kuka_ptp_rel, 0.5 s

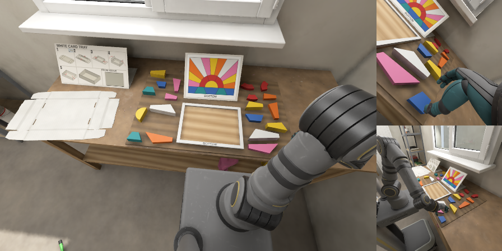R joints 14 17 -51 131 74 47 -120, 306 -254 97, 0 0 -100, 100 0 0, 53, tips 13 7 105, 18 73 106, 3 72 105. Torso joints 476. Base. Camera 6 165 692, 51 5 -86, 10 -100 0

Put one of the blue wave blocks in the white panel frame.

PTP_REL {A1 3.34, A2 5.55, A3 3.30, A4 0.30, A5 7.65, A6 0.92, A7 -6.82}
GRIP(51.0)
SET_thumb({thumb_x 0.1, thumb_y -0.5, thumb_z -0.1})
SET_index({index_x 0.0, index_y -1.1, index_z -1.0})
SET_middle({middle_x 0.0, middle_y -0.6, middle_z 0.1})
